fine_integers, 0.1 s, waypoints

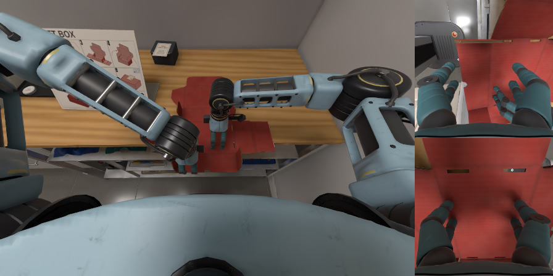R 391 -41 855, 0 0 -100, -100 0 0, 104, tips 19 -60 132, 19 60 131, -19 60 131, -19 -60 132. L 280 58 903, 20 1 -98, 98 0 20, 96, tips 19 56 131, 19 -57 131, -19 -57 131, -19 56 131. Base. Head 0 63. Camera 112 0 1358, 46 0 -89, -1 -100 0
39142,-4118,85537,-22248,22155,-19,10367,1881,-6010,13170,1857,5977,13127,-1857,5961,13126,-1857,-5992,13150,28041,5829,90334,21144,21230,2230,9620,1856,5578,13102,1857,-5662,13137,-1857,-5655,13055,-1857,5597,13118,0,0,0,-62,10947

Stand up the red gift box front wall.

39259,-4269,84465,-22275,22164,17,8901,1885,-5900,13150,1857,5135,13360,-1857,5385,13304,-1857,-5395,13304,27575,5703,85034,21153,21229,2082,9521,1873,5569,13110,1857,-5589,13102,-1857,-5638,13133,-1857,5603,13112,-21,2,1,-54,10930
